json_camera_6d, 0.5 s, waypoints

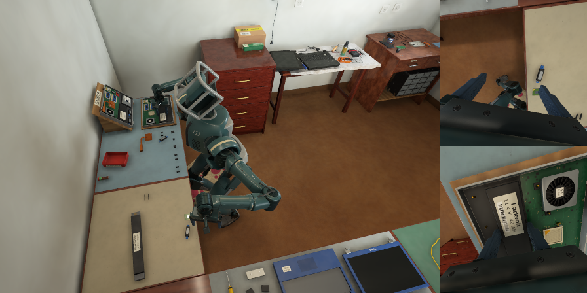R -424 -243 1816, 0 67 75, -98 16 -15, 54. L -62 357 1136, 1 66 75, -99 -8 8, 110. Base. Camera 1228, 0 -66 -75
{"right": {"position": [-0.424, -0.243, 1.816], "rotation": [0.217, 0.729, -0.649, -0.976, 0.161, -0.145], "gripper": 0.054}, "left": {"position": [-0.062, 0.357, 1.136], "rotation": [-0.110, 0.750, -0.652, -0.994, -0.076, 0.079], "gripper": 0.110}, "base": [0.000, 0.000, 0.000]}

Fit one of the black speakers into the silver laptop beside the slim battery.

{"right": {"position": [-0.424, -0.248, 1.811], "rotation": [0.217, 0.728, -0.650, -0.976, 0.163, -0.144], "gripper": 0.069}, "left": {"position": [-0.063, 0.356, 1.136], "rotation": [-0.110, 0.750, -0.652, -0.994, -0.077, 0.079], "gripper": 0.110}, "base": [0.000, 0.000, 0.000]}
